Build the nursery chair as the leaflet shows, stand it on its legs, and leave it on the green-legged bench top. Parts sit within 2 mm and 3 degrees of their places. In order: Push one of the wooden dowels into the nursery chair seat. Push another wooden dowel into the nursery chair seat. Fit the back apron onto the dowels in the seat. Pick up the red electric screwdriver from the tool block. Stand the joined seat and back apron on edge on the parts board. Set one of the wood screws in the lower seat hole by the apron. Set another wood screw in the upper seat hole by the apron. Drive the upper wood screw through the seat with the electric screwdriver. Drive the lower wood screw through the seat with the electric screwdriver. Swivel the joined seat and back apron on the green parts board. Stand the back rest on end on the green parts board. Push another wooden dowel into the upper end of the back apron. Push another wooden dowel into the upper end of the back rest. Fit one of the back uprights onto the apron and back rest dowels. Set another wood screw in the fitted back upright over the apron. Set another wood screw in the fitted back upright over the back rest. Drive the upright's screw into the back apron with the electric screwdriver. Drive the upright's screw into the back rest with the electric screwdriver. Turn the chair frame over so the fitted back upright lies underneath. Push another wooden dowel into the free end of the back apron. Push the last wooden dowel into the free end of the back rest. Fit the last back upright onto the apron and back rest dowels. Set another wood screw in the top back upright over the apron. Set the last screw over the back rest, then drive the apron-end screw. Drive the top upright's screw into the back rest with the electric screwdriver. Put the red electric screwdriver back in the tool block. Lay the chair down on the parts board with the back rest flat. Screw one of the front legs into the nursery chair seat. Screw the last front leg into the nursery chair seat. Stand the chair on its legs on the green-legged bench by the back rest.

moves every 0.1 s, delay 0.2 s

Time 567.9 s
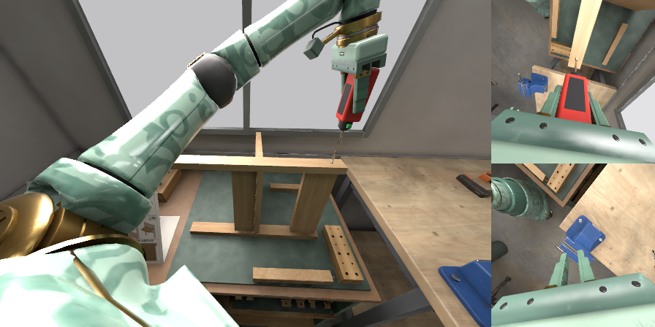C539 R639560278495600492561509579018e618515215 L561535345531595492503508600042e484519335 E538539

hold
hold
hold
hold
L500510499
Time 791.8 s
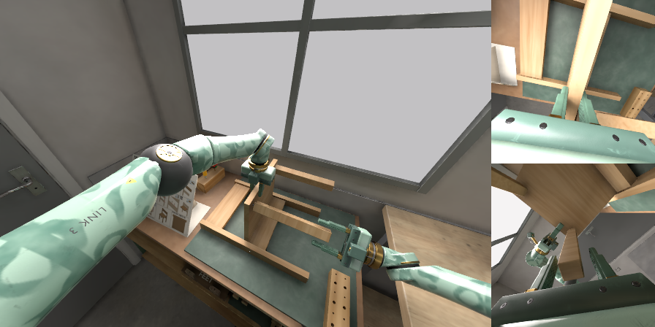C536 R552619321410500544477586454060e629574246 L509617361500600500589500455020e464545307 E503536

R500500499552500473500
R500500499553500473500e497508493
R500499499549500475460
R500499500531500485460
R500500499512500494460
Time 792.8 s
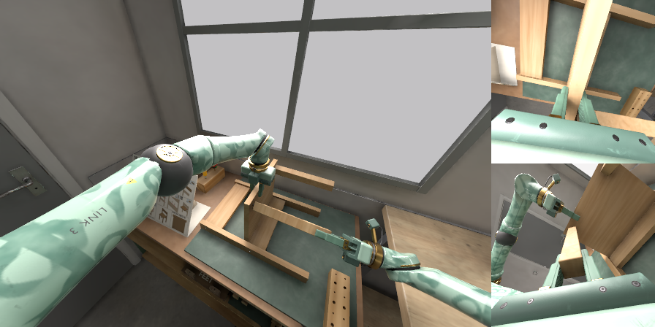C536 R552619321410500544528577557032e628580241 L509617362500600500589500455020e464545307 E503536

R500500500447501527500e503489509
R500500500447501527500
R501500501447500526500
R501501501447500526500
R501502500447500526500
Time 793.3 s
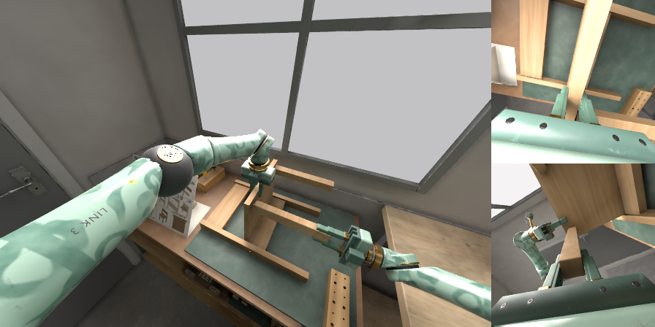C536 R552619321410499544485594470032e629576245 L509617362500600500589500455020e464546307 E503536

R500502500447500526500
R500502500447500525500
R500502500447499525500
R500502499447499526500e501490510
R500503499446499526500
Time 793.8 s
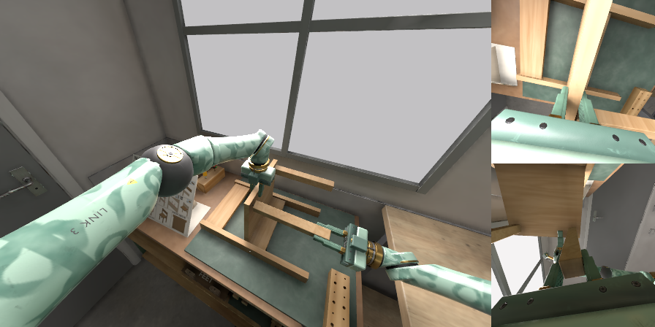C536 R552619321411499545456516412032e629572248 L509617362500600500589500455020e464546307 E503536

R500502499447499526500
R499502498447499526500
R499502498447499526500
R499502498447498527500
R499502497447498527500e499491511
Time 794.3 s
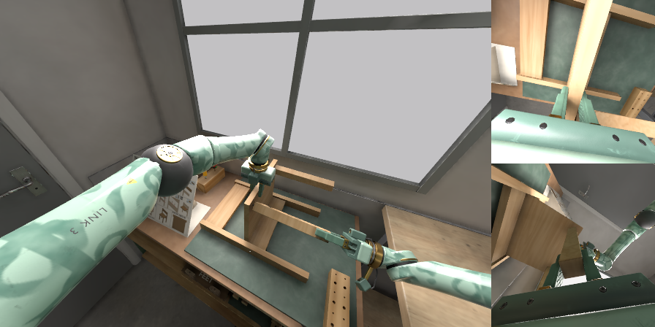C536 R553619321411500545473421445032e630568253 L509617362500600500589500455020e464545307 E503536

R499501497447498527500
R499500497447498527500
R499500497448499527500
R499500497451499526528
R499499498469499517500
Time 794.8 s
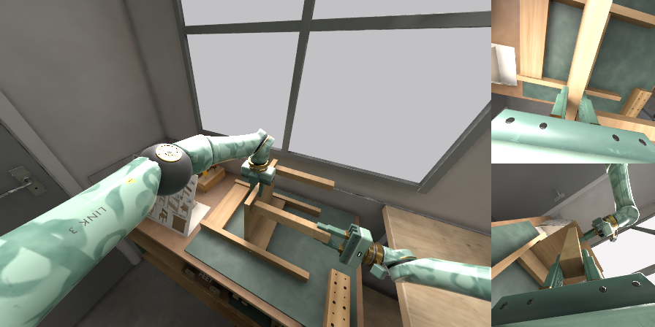C536 R553619321411501545518408536032e629564257 L509617361500600501589500455020e464545307 E503536

R499499498488499507500
hold
hold
hold
R500500499521500489500
R500500499542500478500
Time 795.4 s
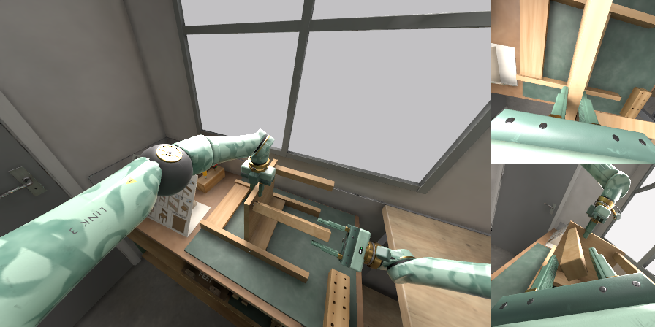C536 R552619321410500544533433567060e629562259 L509617361500600500589500455020e464545307 E503536

R501500499552500473500e502505492
R501499500553500473500
R501500500553501473500
R500500499553501473500
R500500499552500472500
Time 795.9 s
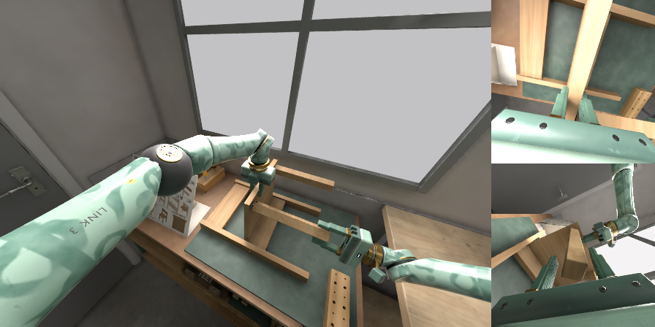C536 R552619321410500544504400508060e629565256 L509617362500600500589500455020e464545307 E503536

R500500499552500472500
R500500499553500473500
R500499499552500473500e500505494
R501499499552501473500
R501500499552500473500
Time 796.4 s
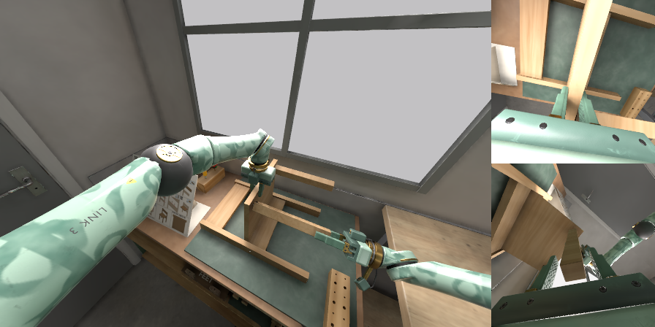C536 R552619321410500544463445425060e630569251 L509617361500600500589500455020e464545307 E503536

R500501499552500473500
R500500500553500473500
R500499499553500473500
R500499499552500473500e499506494
R500499499552500473500
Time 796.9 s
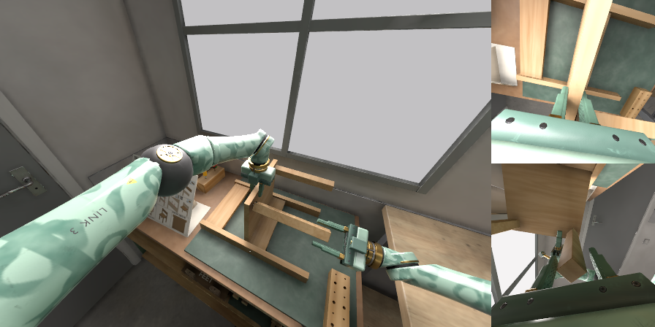C536 R552619321410501544461547421060e629573248 L509617362500600500589500455020e464545307 E503536

R500500500553500473500
R500500499553500474500
R500500499553500474500
R500500499552501473500e498508493
R500500500549501475460
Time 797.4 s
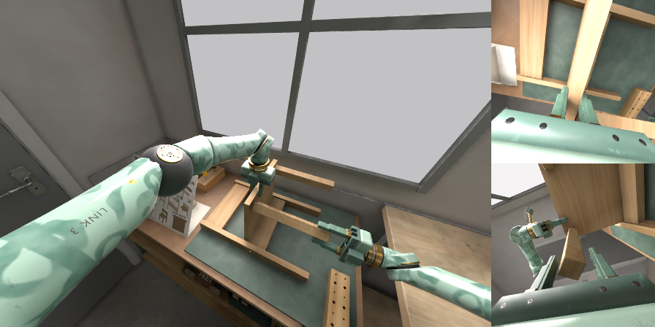C536 R552619321410500544500600499060e629577244 L509617362500600500589500455020e464545307 E503536

R500499500531500484460
R500499499512500494460
R500500499502500499490
R500500499496500502490
R500500499478500511490
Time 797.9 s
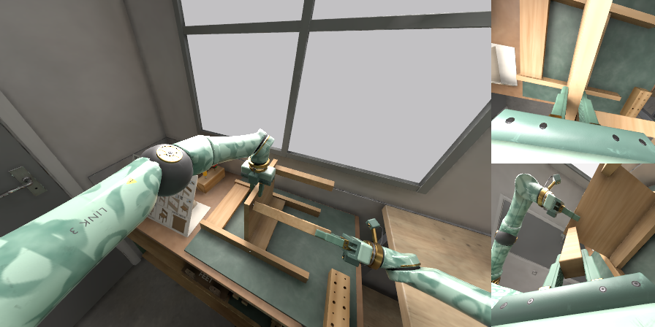C536 R552619321411500545530574560032e628580241 L509617362500600500589500455020e464545307 E503536

R500499500460500521500
R500500500450500526500
R500500500447500527500
R500500500447500527500
R501500500447500526500e503488510
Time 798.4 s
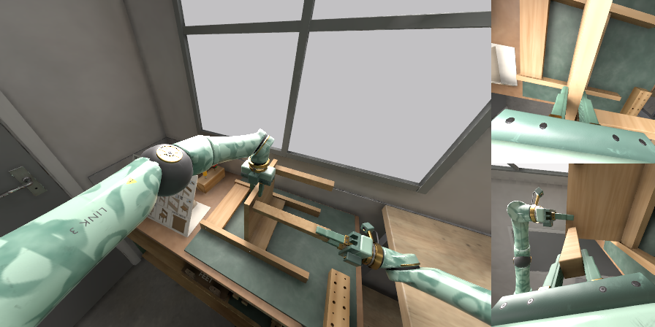C536 R552619321410500544508598518032e628578243 L509617362500600500589500455020e464545307 E503536

R501501500447500526500
R501501500447500526500
R500502500447500526500
R500502500447500526500
R500502499447499526500
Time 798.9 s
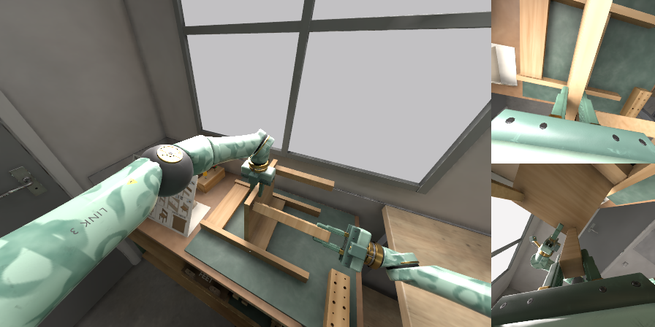C536 R552619321410499544465564431032e629573247 L509617362500600500589500455020e464545307 E503536

R500502499447499526500
R500502499447499526500e501490510
R500502499447499526500
R499502498447499527500
R499502498447499527500
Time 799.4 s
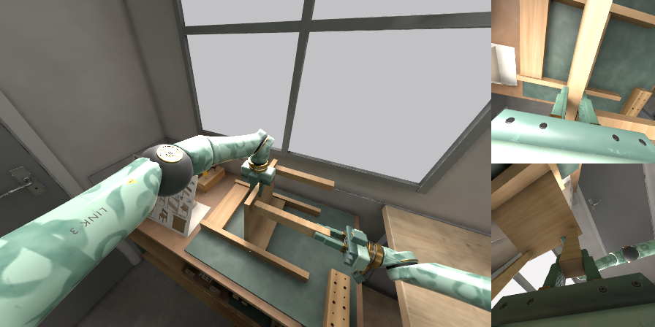C536 R553619321411499545459464417032e630569251 L509617362500600500589500455020e464545307 E503536

R499501498447499527500
R499501498447499527500
R499501498447499527500e498491511
R499501498447499527500
R499500498447499527500
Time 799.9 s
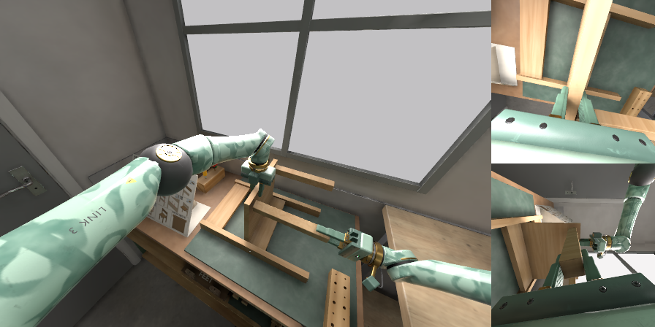C536 R553619321411500545494401489032e630566255 L509617361500600501589500455020e464545307 E503536

R499500497451499526528
R499500498469499517500
R499499498
R500499499498500501500
hold
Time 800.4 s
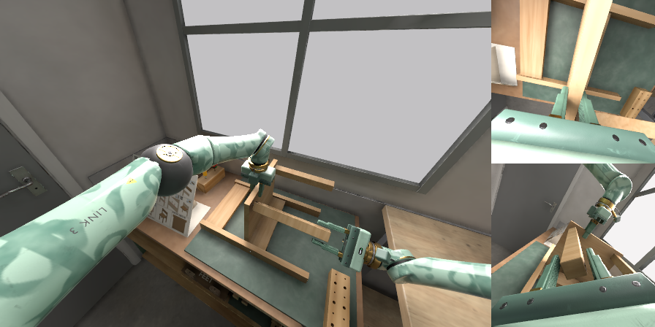C536 R552619321410500544532432565060e629563259 L509617361500600500589500455020e464545307 E503536

hold
R500499499522500489500
R500500499543500478500
R500500499552500473500
R500500500552500472500
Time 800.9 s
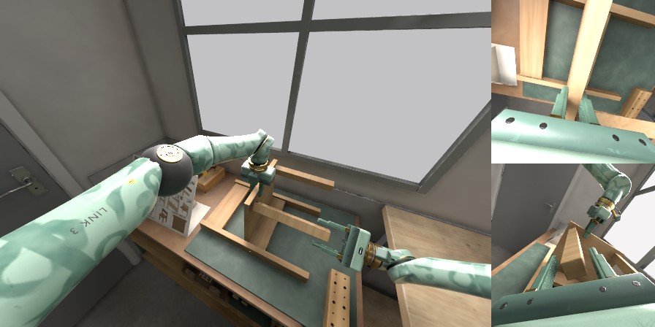C536 R552619321410500544529425559060e629563259 L509617362500600500589500455020e464545307 E503536

R500499500552500473500e501505494
R501500499553500473500
R501500499553500473500
R500500499552501473500
R500499499552501473500
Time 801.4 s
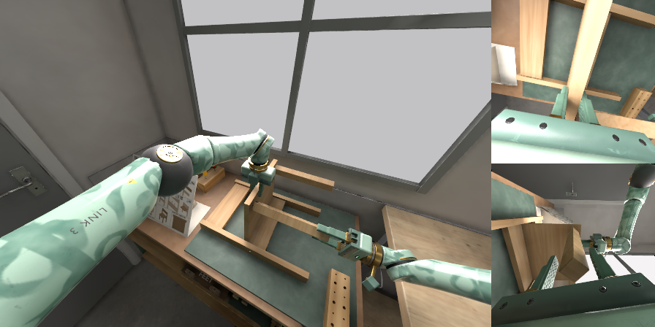C536 R552619321410500544485406469060e629566255 L509617361500600500589500455020e464545307 E503536

R500499499552500473500
R500500499553500472500
R500500499553500473500e500505494
R500500499552500473500
R500500500553500473500
